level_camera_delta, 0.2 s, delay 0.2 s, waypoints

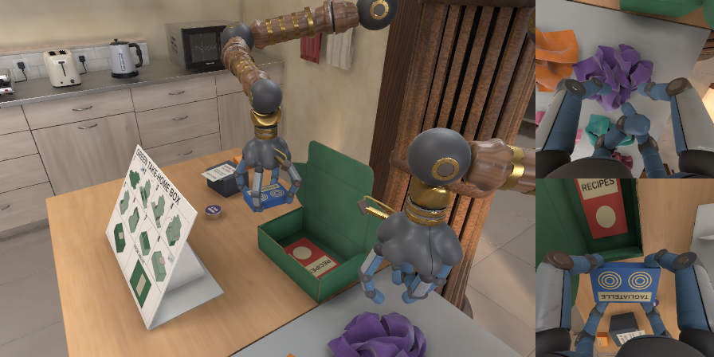R -8 531 829, 0 100 0, -95 0 32, 104, tips 0 -63 179, 61 -1 178, -2 60 178, -60 1 178. L 245 506 443, 2 100 0, 6 0 100, 0, tips 0 45 179, 45 0 179, 0 25 114, -5 0 175. Base. Camera 1487, -1 50 87, 100 1 0

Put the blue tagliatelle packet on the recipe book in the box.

R581535421499481500485t500511498i484511496m511485496r515489496 L500500499500500500501t500501501i501500500m501500500r500499500 B500500500
